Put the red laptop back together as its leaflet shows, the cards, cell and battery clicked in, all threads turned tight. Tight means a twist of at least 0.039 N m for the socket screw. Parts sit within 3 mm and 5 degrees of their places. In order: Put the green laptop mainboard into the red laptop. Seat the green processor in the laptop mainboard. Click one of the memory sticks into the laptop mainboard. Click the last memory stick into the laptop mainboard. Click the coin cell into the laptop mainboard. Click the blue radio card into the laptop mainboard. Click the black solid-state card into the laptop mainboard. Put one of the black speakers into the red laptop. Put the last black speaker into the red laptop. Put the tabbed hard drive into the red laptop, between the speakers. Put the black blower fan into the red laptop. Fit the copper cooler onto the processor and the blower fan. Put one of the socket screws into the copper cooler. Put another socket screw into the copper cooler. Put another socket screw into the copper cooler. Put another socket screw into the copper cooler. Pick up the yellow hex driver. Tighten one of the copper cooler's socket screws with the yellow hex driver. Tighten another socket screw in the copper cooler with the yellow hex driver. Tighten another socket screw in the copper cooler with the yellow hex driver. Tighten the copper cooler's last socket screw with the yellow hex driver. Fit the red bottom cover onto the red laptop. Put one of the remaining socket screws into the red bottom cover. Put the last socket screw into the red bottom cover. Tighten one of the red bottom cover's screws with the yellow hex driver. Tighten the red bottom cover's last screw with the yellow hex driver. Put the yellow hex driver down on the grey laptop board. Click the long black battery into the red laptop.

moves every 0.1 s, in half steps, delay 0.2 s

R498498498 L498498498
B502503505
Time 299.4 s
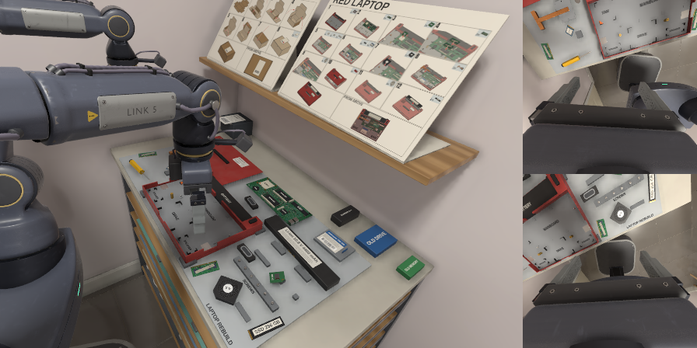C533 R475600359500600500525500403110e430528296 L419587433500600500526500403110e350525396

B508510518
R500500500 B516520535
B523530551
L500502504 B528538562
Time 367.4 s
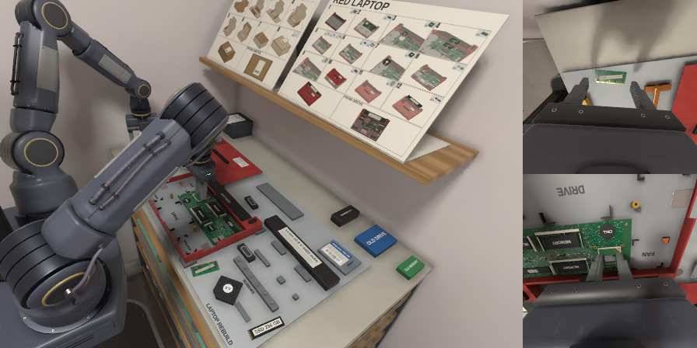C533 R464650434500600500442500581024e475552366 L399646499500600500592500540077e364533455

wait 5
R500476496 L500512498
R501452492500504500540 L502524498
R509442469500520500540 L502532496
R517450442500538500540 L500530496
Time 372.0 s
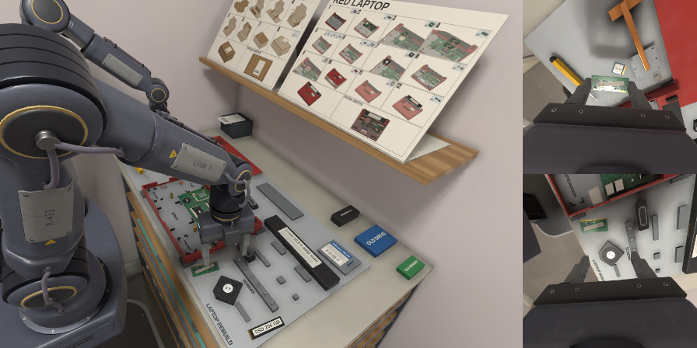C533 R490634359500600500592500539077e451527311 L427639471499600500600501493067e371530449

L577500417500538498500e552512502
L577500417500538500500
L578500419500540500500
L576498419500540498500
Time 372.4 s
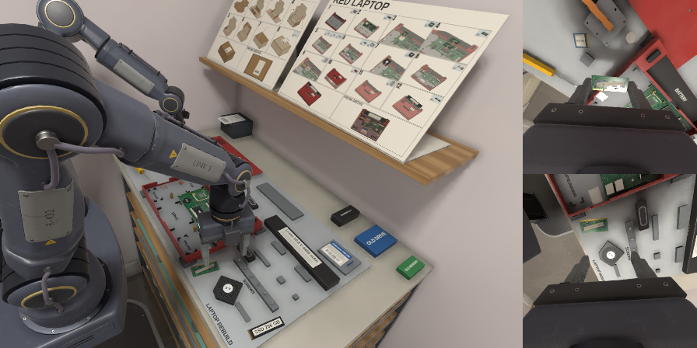C533 R490634359500600500592500539077e451527311 L444639454499600501594501466067e382533450

L574498420500538498500
L574500422500538500500
L578500419498538500500
L576500421498538500500
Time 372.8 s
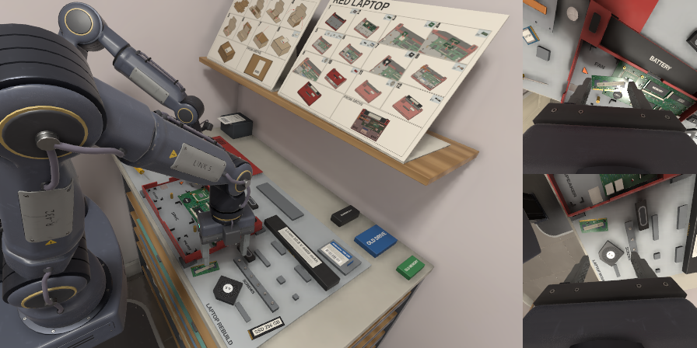C533 R490634359500600500592500539077e451527311 L460639438500600501581501441067e396536447

L572502422500538498500
L559518437500532498500
L542534454500522498500
R498498500 L522538476500512500500e538530497
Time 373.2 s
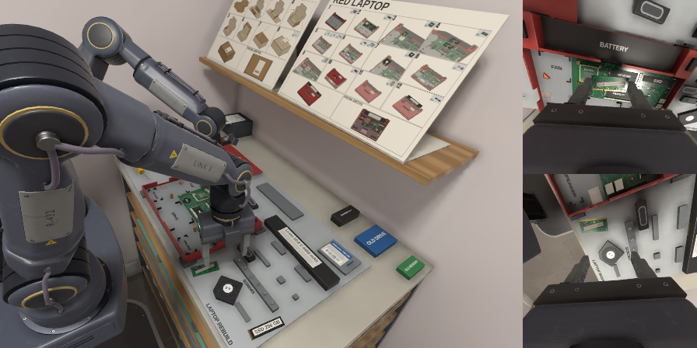C533 R490634359500600500592500539077e451527311 L475641422500600500562501422067e410543442

L507532489
L500518500
hold
hold
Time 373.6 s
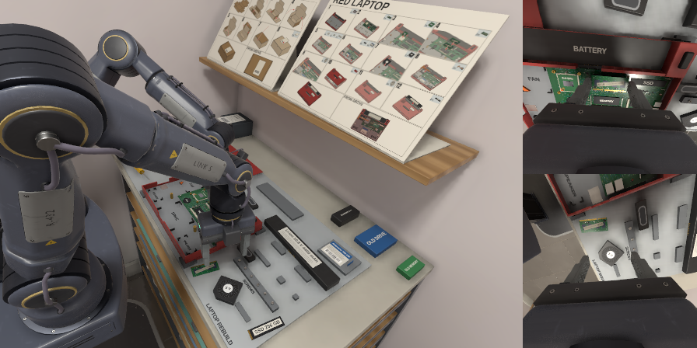C533 R490634359500600500592500539077e451527311 L478647419499600500558501419067e416547441

L496498500500500498500
hold
hold
L498500500
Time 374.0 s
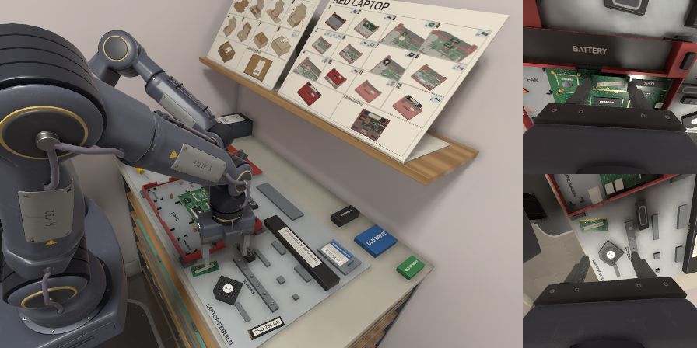C533 R490634359500600500592500539077e451527311 L478647419500600500558500419067e416547441

hold
L498500502
hold
hold
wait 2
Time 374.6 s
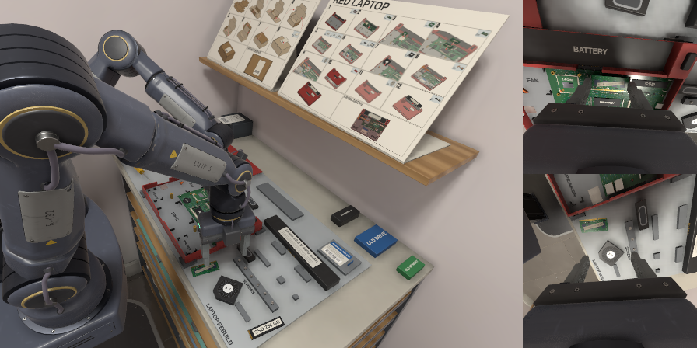C533 R490634359500600500592500539077e451527311 L478648419500600500558500419067e416547441

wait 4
L496502502
L496504504498498500500
hold
L498502500
L498502500
L498504500
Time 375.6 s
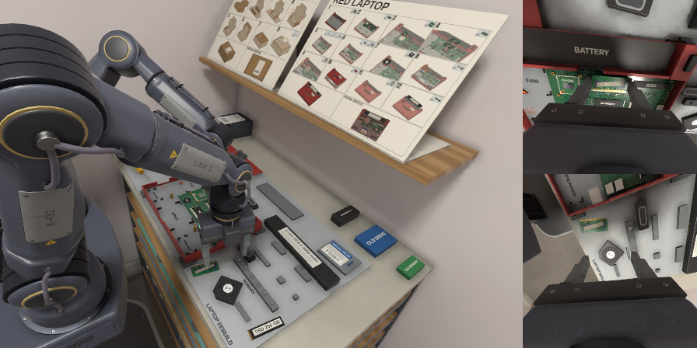C533 R490634359500600500592500539077e451527311 L478648420500600499559500419067e416547442

L498504500
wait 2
L498500500500500500490
L498500500500500500506
hold
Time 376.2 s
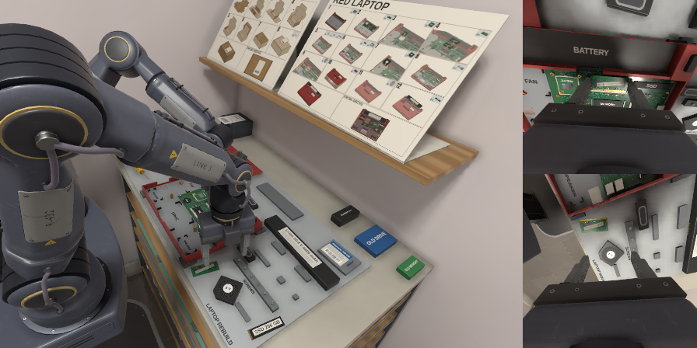C533 R490634359500600500592500539077e451527311 L478649420500600500559500419067e416548442

hold
hold
L498498500
L498494500
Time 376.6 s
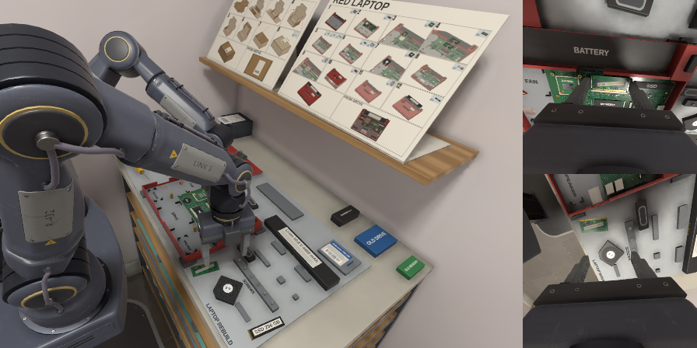C533 R490634359500600500592500539077e451527311 L478649420500600500559500419073e416548442

L498490500500500500460
L498492498500500500460
L498496498500500500460
L498498500
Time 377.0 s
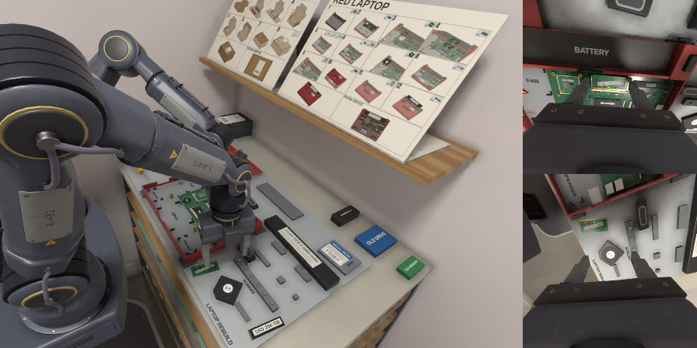C533 R490634359500600500592500539077e451527311 L478648420500600499559500419073e416547442

hold
L498498500500500500473
hold
hold
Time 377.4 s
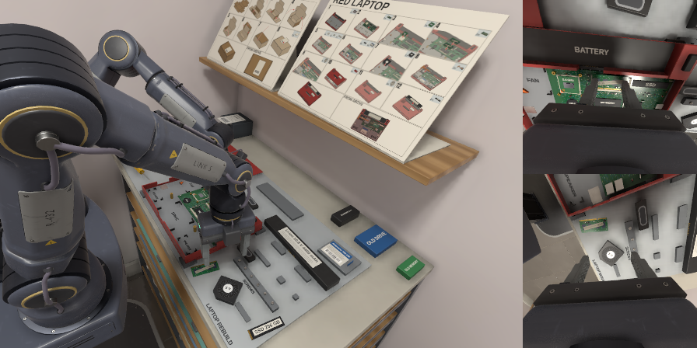C533 R490634359500600500592500539077e451527311 L478648420500600499559500419033e416547442

L498500500
L498504500
L496510500
L496512500
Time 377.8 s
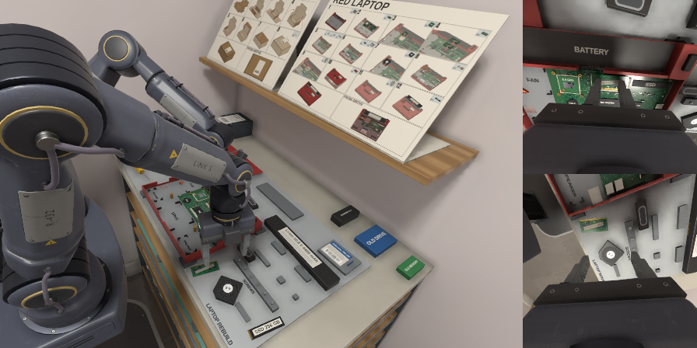C533 R490634359500600500592500539077e451527311 L478648420500600499559500419030e416547442

L498514500
L498524500
L498532500500500500500
L496534500
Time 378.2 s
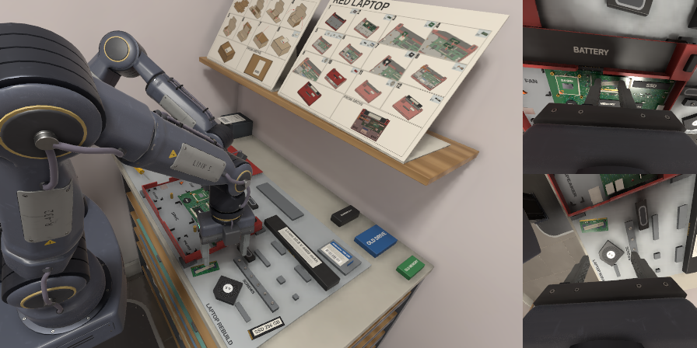C533 R490634359500600500592500539077e451527311 L478649420500600500559500419030e416548442

hold
hold
R487506509 L498506502
R469512519 L496482504
R452520528 L489452517500508500500
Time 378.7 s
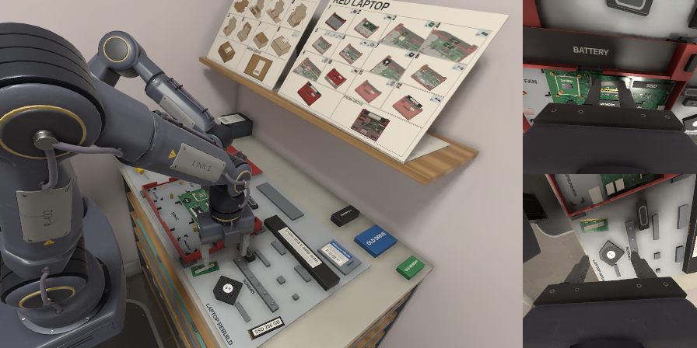C533 R490634359500600500592500539077e451527312 L478649420500600500559500419030e416548442

R441524533 L481434534500520498497
R448536528 L469454563500536500500
R465544519 L459482590500548500500
R481540510 L453496604500556500500e443502565
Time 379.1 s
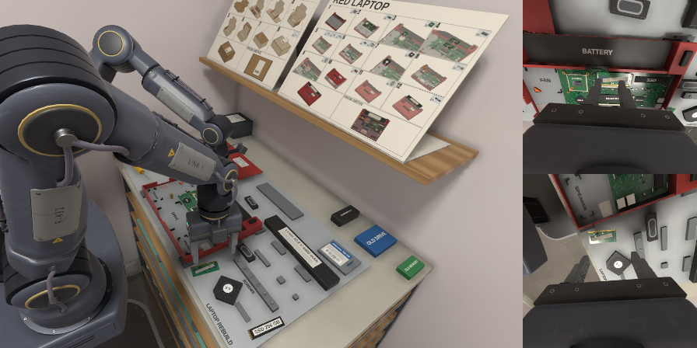C533 R480639365500600500592500539077e453527315 L476640425501600500551500414030e409543446

R492528505 L451498608500558500500
L451500606500558500500
R498504498 L453500604500558500500
L451498606502560500500
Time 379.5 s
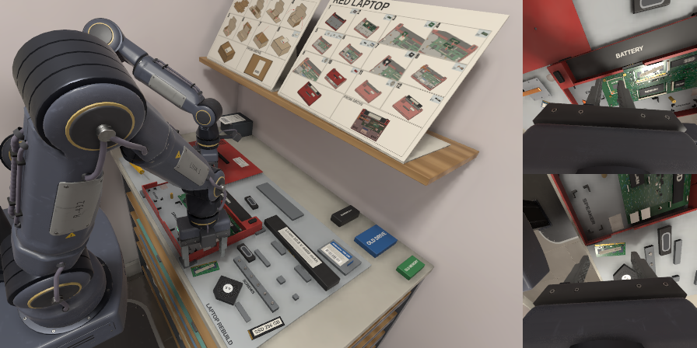C533 R477646367500600500592500539077e457528319 L468639443500600500518500402027e399544455

L453500604502558500500
L459512590502550500500
L468526569500540500500
L481532540500524500500
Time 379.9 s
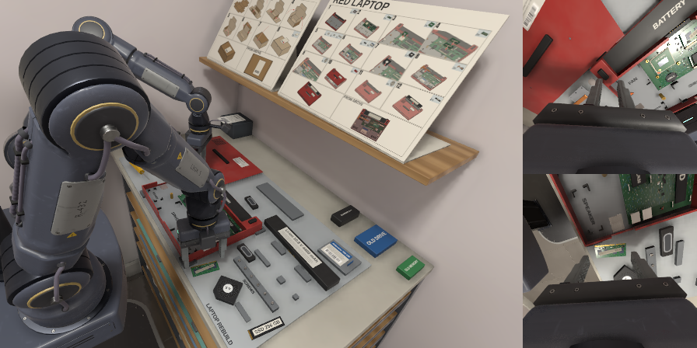C533 R477646367500600500592500539077e458528319 L456639468500600500473500404027e386546466

L491532515
L498520500502502500500
hold
hold
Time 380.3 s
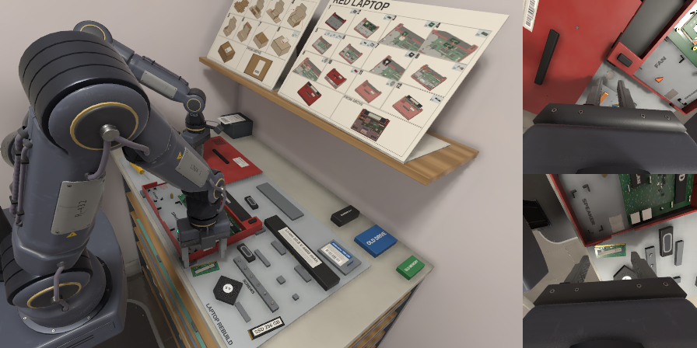C533 R477646367500600500592500539077e458528319 L453646475500600500459500409027e385549469

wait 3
L500498498
hold
L500498498
hold
hold
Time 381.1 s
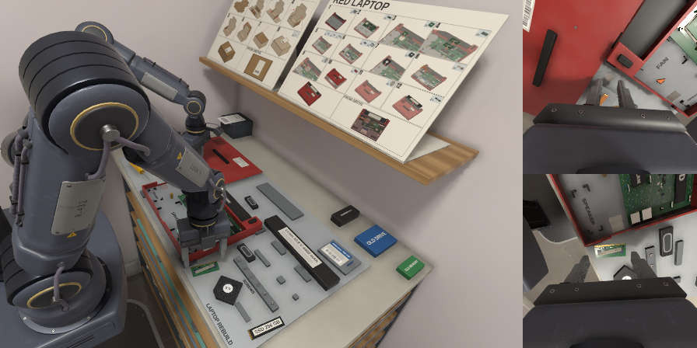C533 R477646367500600500592500539077e458528319 L453646475500600500459500409027e385549469

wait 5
R500512500
R500524500
R500532500
R500530498
R500526498
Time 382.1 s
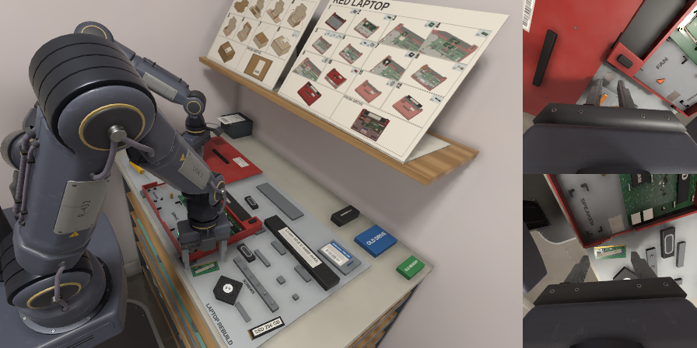C533 R477650367500600500592500539077e461530322 L453646475500600500459500409027e385549469

R498520500
hold
R498502498
hold
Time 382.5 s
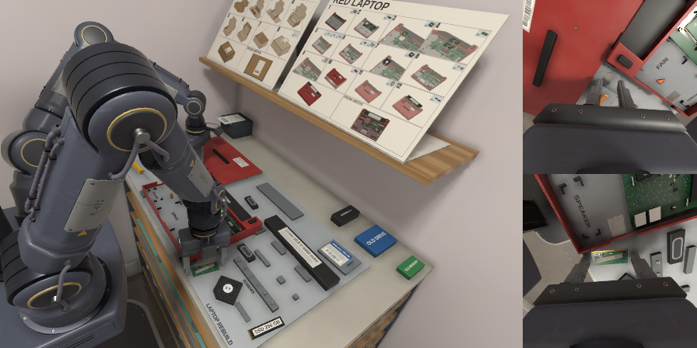C533 R477655367500600500592500539076e464531325 L453646475500600500459500409027e385549469

R500502498500500498497
hold
hold
R502502498500500500497
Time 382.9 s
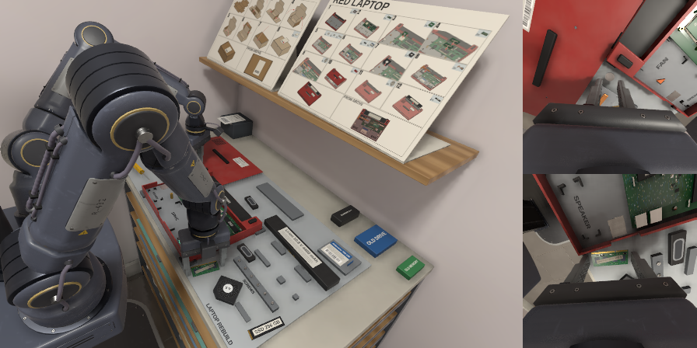C533 R477655367500600500592500539074e464531325 L453646475500600500459500409027e385549469

hold
R500502498500500498497
hold
R500502498500500500497
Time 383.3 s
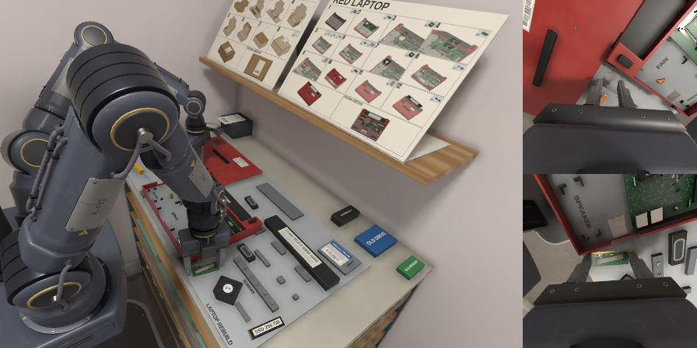C533 R477655367500600500592500539068e464531325 L453646475500600500459500409027e385549469

hold
hold
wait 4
R500478498
R500452500
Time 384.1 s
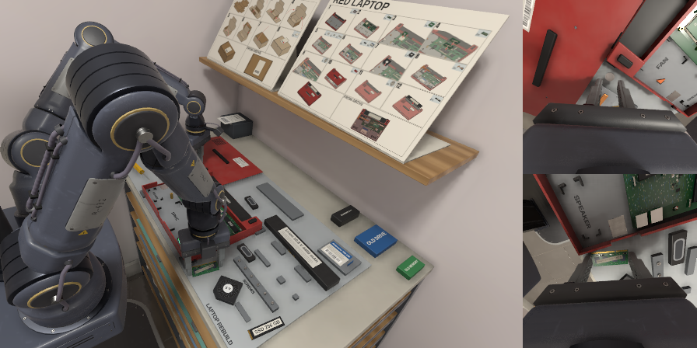C533 R477655367500600500592500539067e464531325 L453646475500600500459500409027e385549469

R499426506500492498500
R495420514500482500500
R491444533500460500500
R488476549500442500500
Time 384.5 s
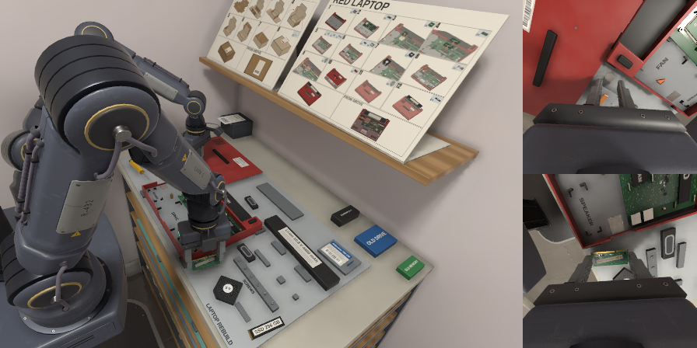C533 R477644368501600500591500542067e456528318 L453646475500600500459500409027e385549469

R485498559500430500500
R485500561500428500500
R485500561500428500500
R485498561500428500500
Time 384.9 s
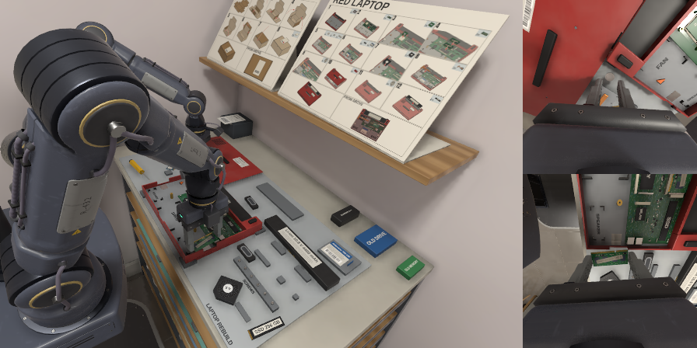C533 R475639379500600500565500576067e460529323 L453646475500600500459500409027e385549469

R485498561500428500500
R485498563502428500500
R485500561502428500500
R485500563502426500500
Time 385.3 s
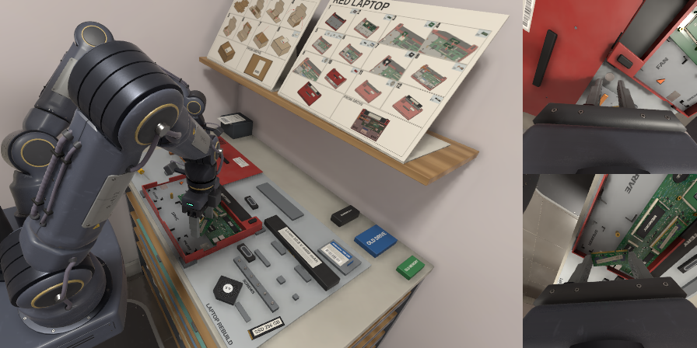C533 R472639392500600499519501598067e466533331 L453646475500600500459500409027e385549469

R485500561500426500500
R485502561500430500500
R486516551500440500500
R491532539502452500500
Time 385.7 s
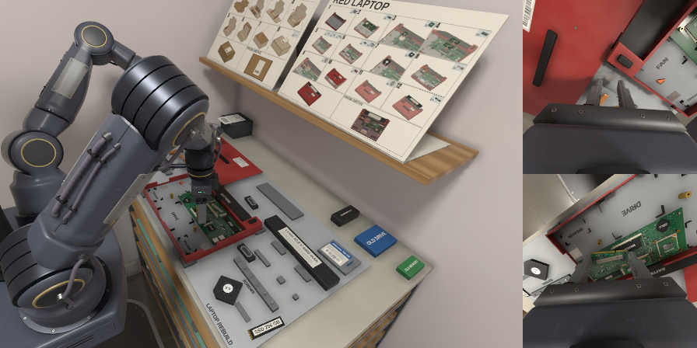C533 R469639405500600500466500594067e472538341 L453646475500600500459500409027e385548469

R494538523502472500500
R497534506502490500500
R498520500
R500506498500500500500
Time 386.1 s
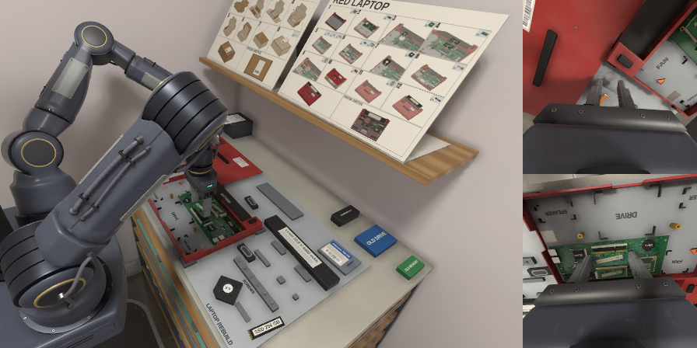C533 R467646412500600500441500581067e476544348 L453646475500600500459500409027e385548469

R500498498
hold
hold
hold
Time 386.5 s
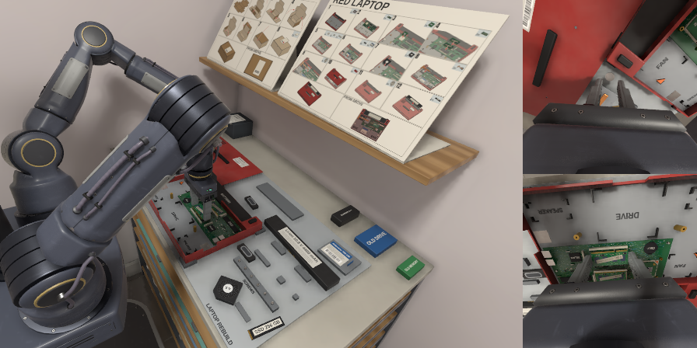C533 R467647412500600500441500581067e476544348 L453646475500600500459500409027e385548469

hold
hold
R500498496
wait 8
R500502498
R500504498500502498500
R500504498
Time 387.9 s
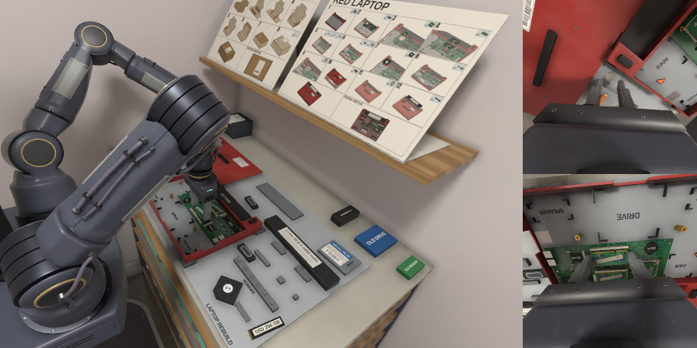C533 R467648412500600500441500581067e476544348 L453646475500600500459500409027e385548469

R500504498
R500504498
R498506498
hold
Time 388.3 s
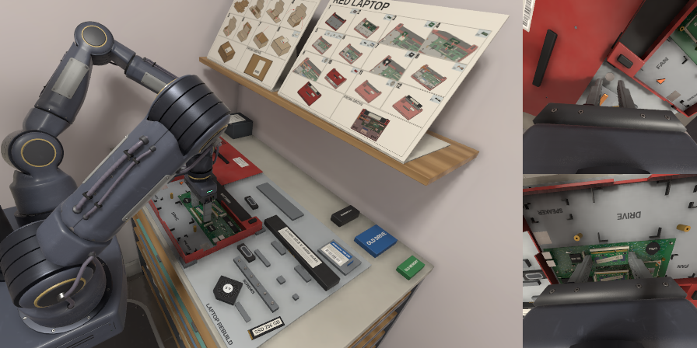C533 R468649412501600500442500581067e476544349 L453646475500600500459500409027e385548469

hold
hold
hold
R500500498500500500490
R500498498500500500506
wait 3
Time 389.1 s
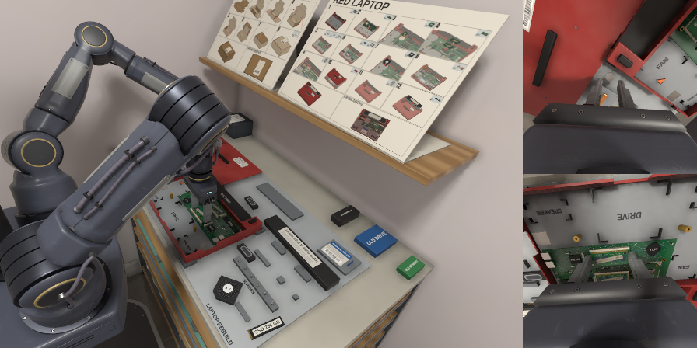C533 R468649412500600500442500581067e476544349 L453646475500600500459500409027e385549469

hold
R498494500
R498490500500500500460
R498492498500500500460
R500496498500500500460
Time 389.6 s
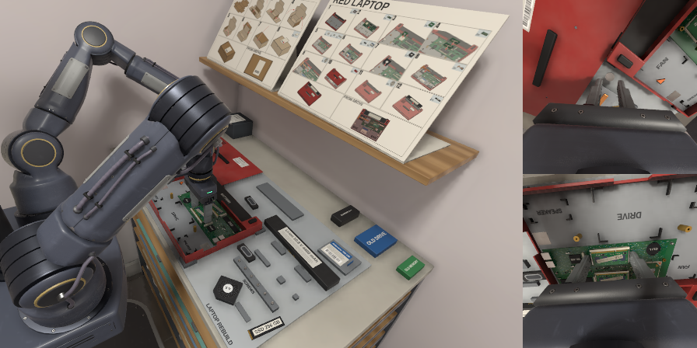C533 R468649412500600500442500581073e476544349 L453646475500600500459500409027e385548469

hold
R500498498500500500463
hold
hold
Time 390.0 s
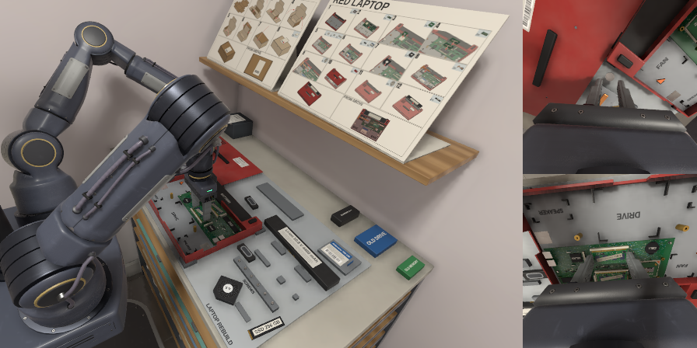C533 R468648412500600500442500581046e476544348 L453646475500600500459500409027e385548469

hold
R498500500
R498504500
R500510498
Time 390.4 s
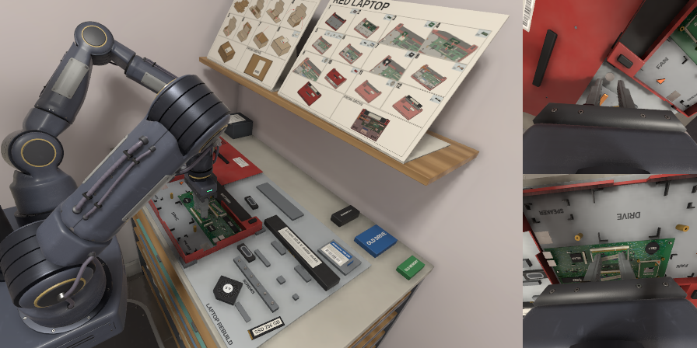C533 R468648412500600500442500581030e476544348 L453646475500600500459500409027e385548469

R500512498
R500514498
R500522498
R500530498
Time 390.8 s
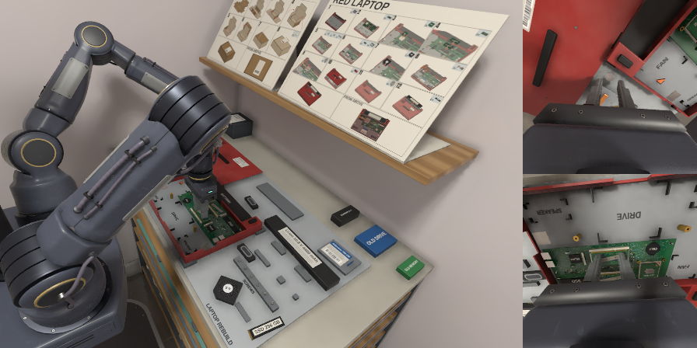C533 R468649412500600500442500581030e476545349 L453646475500600500459500409027e385548469

R500532498
hold
hold
hold
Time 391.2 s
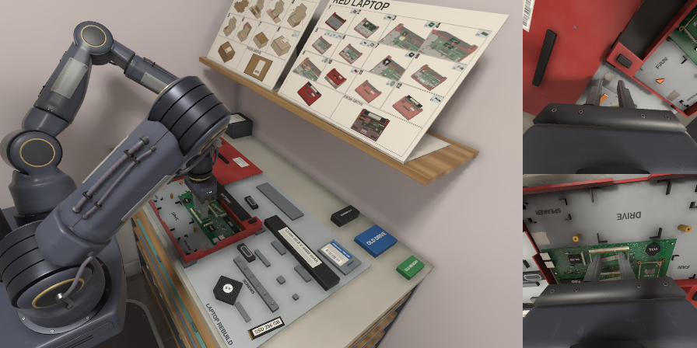C533 R468649412501600500442500581030e477545349 L453646475500600500459500409027e386549469

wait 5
R500506498 L500510500
R499482494 L502524500498500502500
R507452483500508500500 L500530498
R515432467502518500540 L498528496
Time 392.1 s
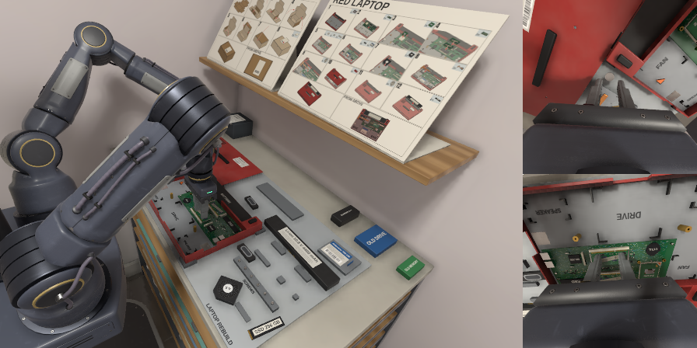C533 R468649412500600499442500581030e476545349 L453648475500600500459500409027e386550469

R531450439502536500540 L498524496e507516511
R545482418500550500540 L500520498
R556498405500558500539 L500512498
R558500403500560500500 L498504498502500500497
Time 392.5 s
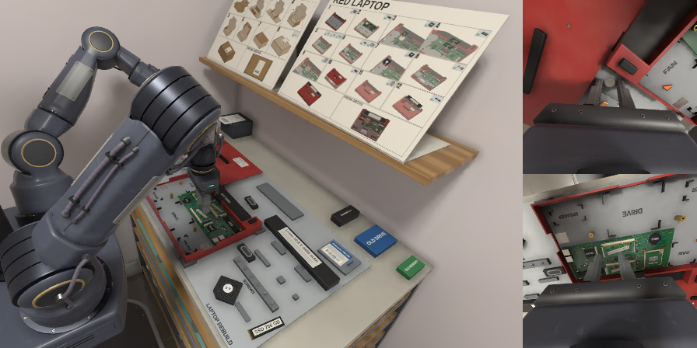C533 R473639403500600500457500590043e472538335 L453654475499600499459499409027e388553471

R556500401500560500500 L498500498
R556500403500558500500
R556500401500560500500
R556500401500560500500 L500500500500500500497
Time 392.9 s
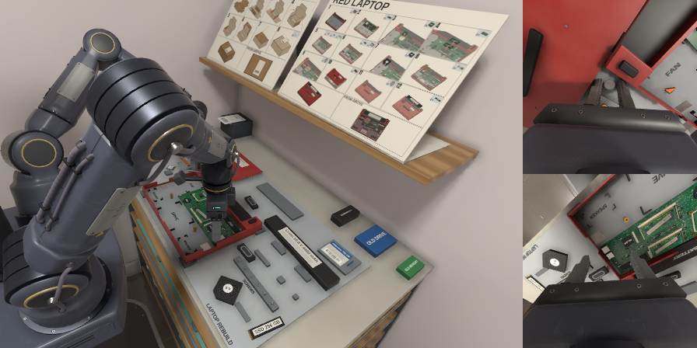C533 R483639386500600501494499600075e468534324 L453655475499600500459500409026e388553471

R554500401498560500500
R556500401498560500500 L500500500500500500497
R556498403500560500500 L498500498
R556498403500560500500 L498500498500500500497
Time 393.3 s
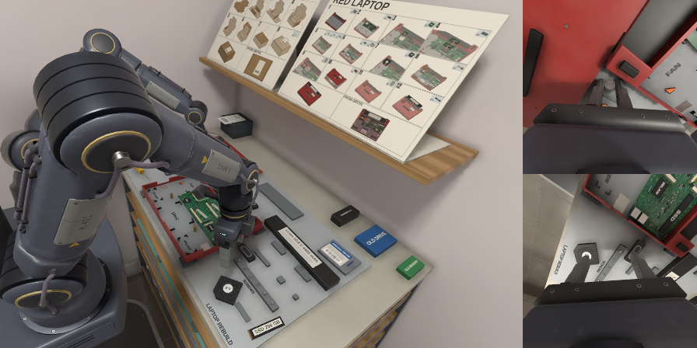C533 R497639363500600500542500591075e460531312 L454655475499600500459500409019e388553471

R556500401500560500500
R556502403498558500500
R547512418498550500500
R537524435500540498500
